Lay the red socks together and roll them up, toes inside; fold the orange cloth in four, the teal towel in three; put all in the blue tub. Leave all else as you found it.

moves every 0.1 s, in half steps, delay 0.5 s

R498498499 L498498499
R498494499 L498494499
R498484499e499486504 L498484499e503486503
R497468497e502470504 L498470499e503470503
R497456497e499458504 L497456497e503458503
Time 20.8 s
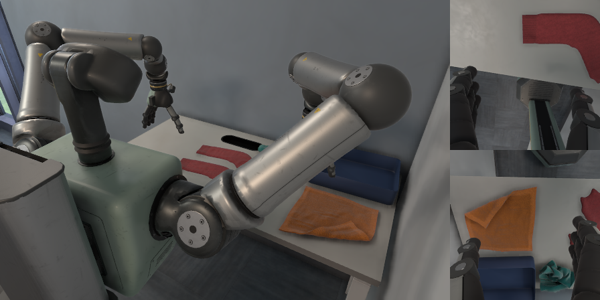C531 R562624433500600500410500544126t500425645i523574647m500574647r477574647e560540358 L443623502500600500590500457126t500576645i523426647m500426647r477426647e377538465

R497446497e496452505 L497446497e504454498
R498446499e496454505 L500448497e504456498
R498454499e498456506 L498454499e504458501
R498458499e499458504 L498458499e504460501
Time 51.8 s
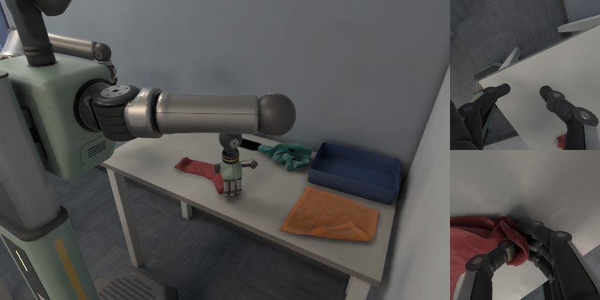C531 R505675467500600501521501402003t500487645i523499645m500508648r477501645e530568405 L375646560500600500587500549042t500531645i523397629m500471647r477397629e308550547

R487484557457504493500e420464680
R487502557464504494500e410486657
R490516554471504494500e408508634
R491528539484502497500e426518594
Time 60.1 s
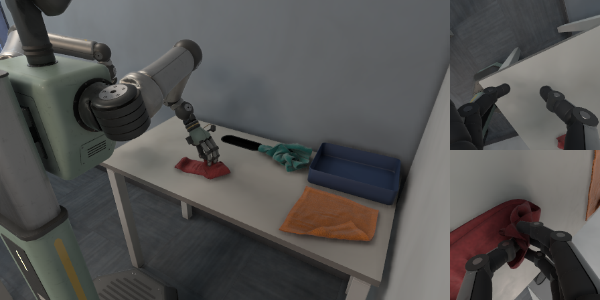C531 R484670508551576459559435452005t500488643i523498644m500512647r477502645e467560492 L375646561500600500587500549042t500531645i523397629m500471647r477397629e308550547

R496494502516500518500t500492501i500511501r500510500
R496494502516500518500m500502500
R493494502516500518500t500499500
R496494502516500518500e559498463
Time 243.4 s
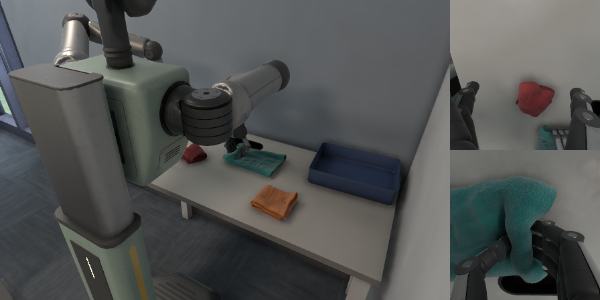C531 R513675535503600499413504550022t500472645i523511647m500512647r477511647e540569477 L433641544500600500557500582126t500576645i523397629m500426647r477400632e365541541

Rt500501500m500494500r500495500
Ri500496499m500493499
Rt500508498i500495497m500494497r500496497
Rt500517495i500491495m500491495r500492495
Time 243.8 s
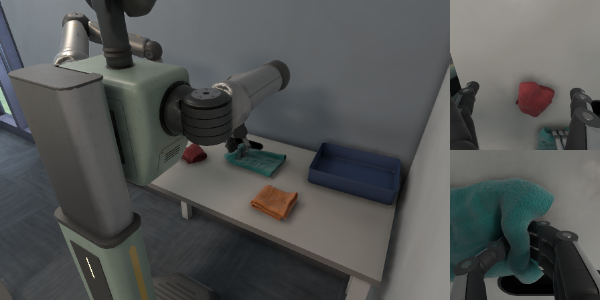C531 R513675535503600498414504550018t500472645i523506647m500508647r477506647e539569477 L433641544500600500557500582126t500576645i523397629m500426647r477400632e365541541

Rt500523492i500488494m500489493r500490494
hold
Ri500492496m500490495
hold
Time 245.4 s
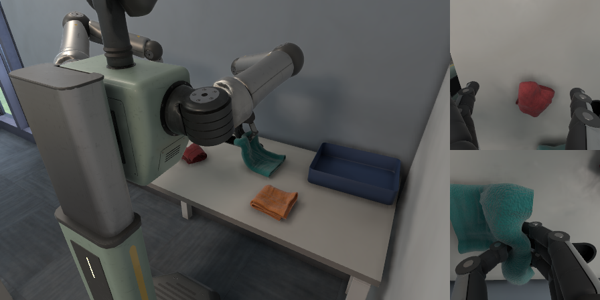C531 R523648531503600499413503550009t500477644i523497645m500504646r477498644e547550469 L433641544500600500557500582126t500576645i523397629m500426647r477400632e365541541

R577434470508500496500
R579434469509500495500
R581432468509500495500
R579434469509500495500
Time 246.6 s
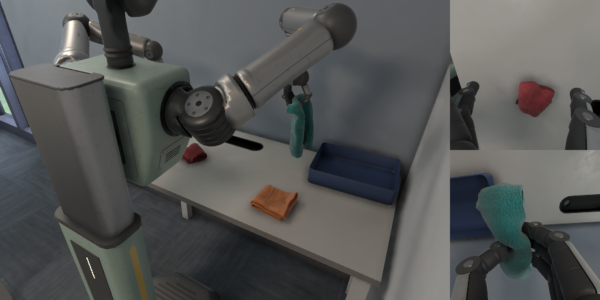C531 R572605515510598517413501550009t500477644i523496644m500504647r477498645e565526429 L433641544500600500557500582126t500576645i523397629m500426647r477400632e365541541

R595506459499500492500
R595506459501498493500
R591506461501498493500t500519493
R575504468
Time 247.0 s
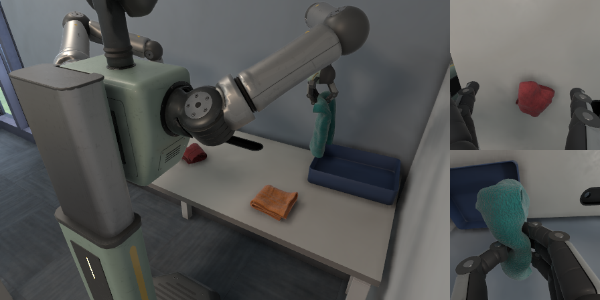C531 R596604506515597518413504549009t500477644i523496644m500504646r477498645e568528421 L433641544500600500557500582126t500576645i523397629m500426647r477400631e365541541

R552502478499500494500
R524500489r500493496
hold
R497496497
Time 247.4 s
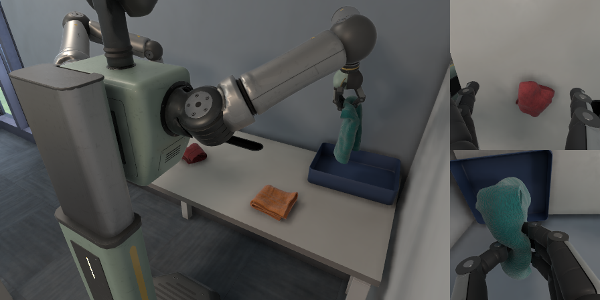C531 R616606498519596518413508548009t500477644i523496645m500504646r477498645e570532418 L433641544500600500557500582126t500576645i523397629m500426647r477400631e365541541

hold
hold
hold
R497498500
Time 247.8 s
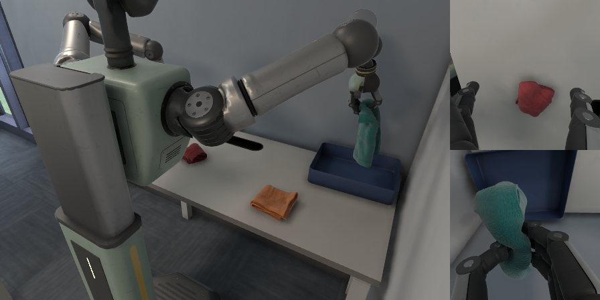C531 R622606497520596518413510548009t500477644i523496645m500504646r477498645e571533418 L433641544500600500557500582126t500576645i523397629m500426647r477400631e365541541

hold
hold
hold
hold
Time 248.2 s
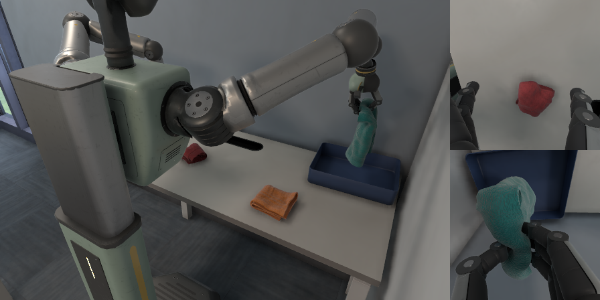C531 R622606496521596518413510548009t500477644i523496645m500504646r477498644e571533418 L433641544500600500557500582126t500576645i523397629m500426647r477400631e365541541

hold
hold
hold
hold
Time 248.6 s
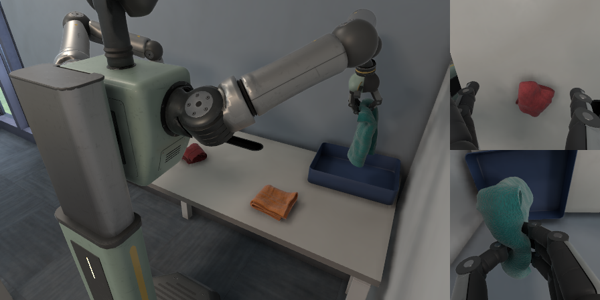C531 R622606497521596518413510548009t500477644i523496645m500504646r477498644e571533418 L433641544500600500557500582126t500576645i523397629m500426647r477400631e365541541

hold
hold
hold
hold
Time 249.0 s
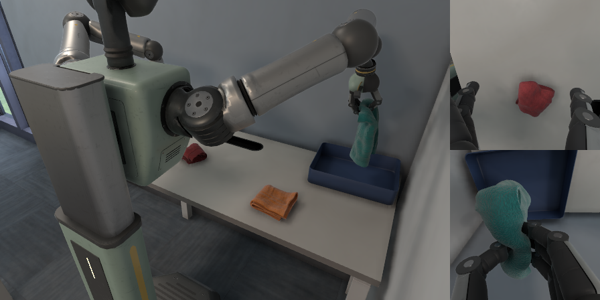C531 R622606497521596518413510548009t500477644i523496645m500504646r477498644e571533418 L433641544500600500557500582126t500576645i523397629m500426647r477400631e365541541

hold
hold
hold
hold
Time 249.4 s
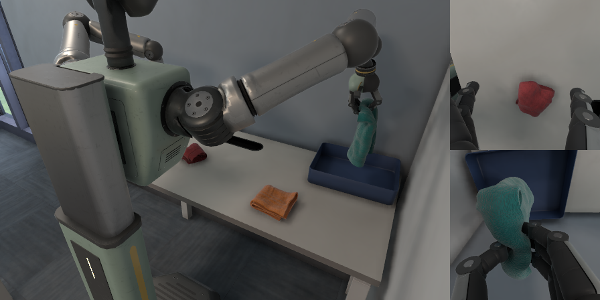C531 R622606497521596518413510548009t500477644i523496645m500504646r477498644e571533418 L433641544500600500557500582126t500576645i523397629m500426647r477400631e365541541

hold
hold
hold
hold
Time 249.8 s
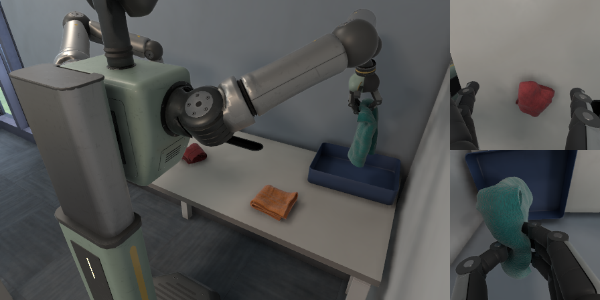C531 R622606497521596518413510548009t500477644i523496645m500504646r477498644e571533418 L433641544500600500557500582126t500576645i523397629m500426647r477400631e365541541

hold
hold
hold
hold
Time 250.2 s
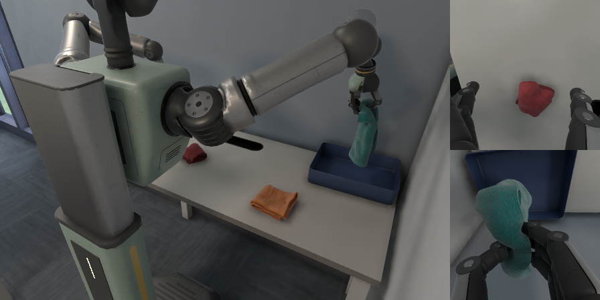C531 R622606497521596518413510548009t500477644i523496645m500504646r477498644e571533418 L433641544500600500557500582126t500576645i523397629m500426647r477400631e365541541

hold
hold
hold
hold
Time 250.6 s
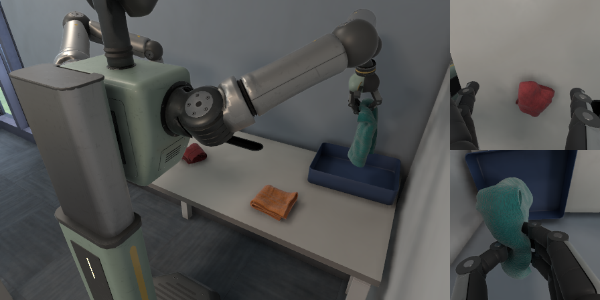C531 R622606497521596518413510548009t500477644i523496645m500504646r477498644e571533418 L433641544500600500557500582126t500576645i523397629m500426647r477400631e365541541

R513514490
R533532478
R553550466
R569562461e520556504
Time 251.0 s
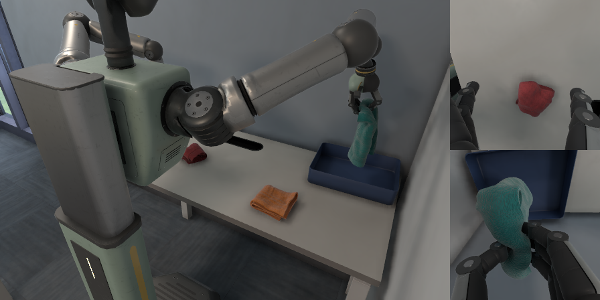C531 R622606497521596518413510548009t500477644i523496645m500504646r477498644e571533418 L433641544500600500557500582126t500576645i523397629m500426647r477400631e365541541

R573566459e521564509
R570568459e515562513
R547568471
R520570485
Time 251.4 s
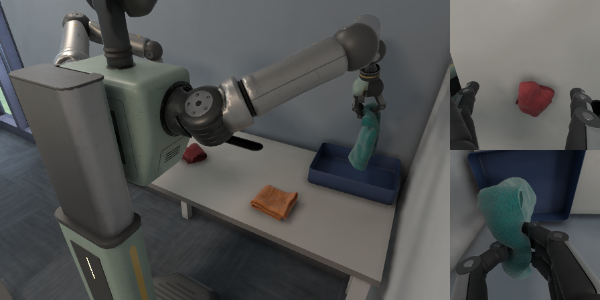C531 R630615492521596518413510548009t500477644i523496645m500504646r477498644e573537417 L433641544500600500557500582126t500576645i523397629m500426647r477400631e365541541

R474560513500500497500e508538496
R435556535
R421558546495500496500r500493497
R422562545493502496500
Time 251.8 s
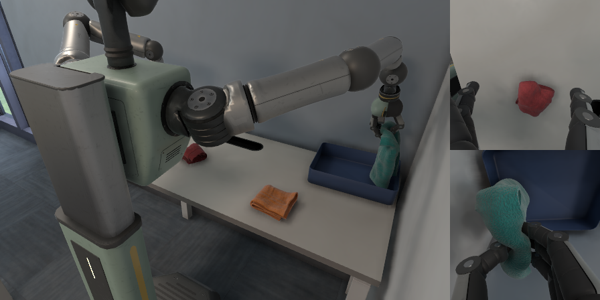C531 R643630485520596518413510548009t500477644i523496645m500504646r477497644e576550419 L433641544500600500557500582126t500576645i523397629m500426647r477400631e365541541

R428566544494502498500
R436568538495500496500
R445568532497500497500
R454564527497500500500
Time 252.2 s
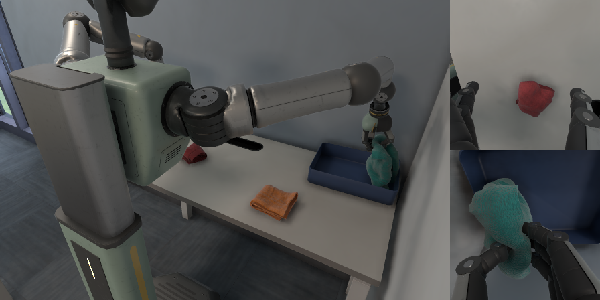C531 R633642491522596516413512548009t500477644i523496645m500504646r477497644e578556418 L433641544500600500557500582126t500576645i523397629m500426647r477400631e365541541

R464556522497500503500
R470550517496500502500
R476540514496500502500
R477532512495500503500e487516541
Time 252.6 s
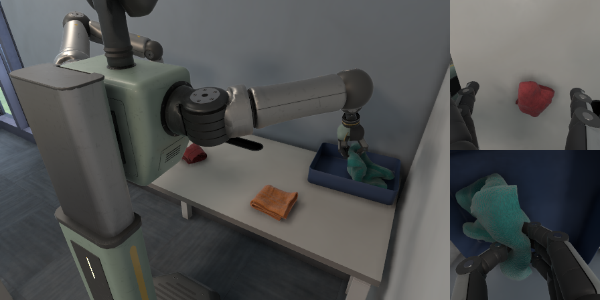C531 R618659500524596512413515548009t500477644i523496645m500504646r477497645e577562425 L433641544500600500557500582126t500576645i523397629m500426647r477400631e365541541

R484518507t500514496i500502499m500496497r500502499e490506531
R492504504t500504499i500515501m500510499r500516501
Rt500497501i500520501m500515500r500525502
R496498499t500495501i500526501m500518500r500522501
